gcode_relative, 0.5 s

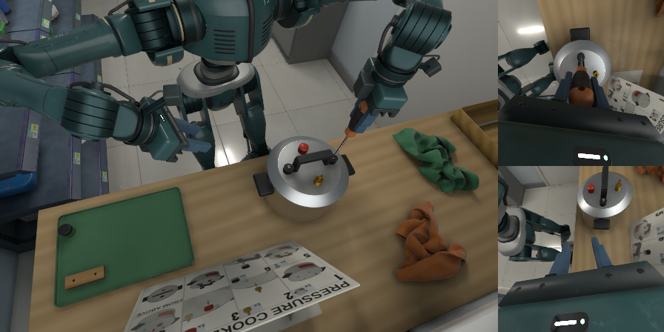R 366 -249 1128, -2 70 -71, 100 1 -1, 39. L 492 79 1141, -1 0 -100, 85 -52 0, 33. Base. Camera 677 -347 1552, -41 31 -86, 51 86 7

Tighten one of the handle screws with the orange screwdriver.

T2 G91 G1 X0.4 Y0.0 Z-0.1 A-0.1 B-0.3 C-62.4 S0.4
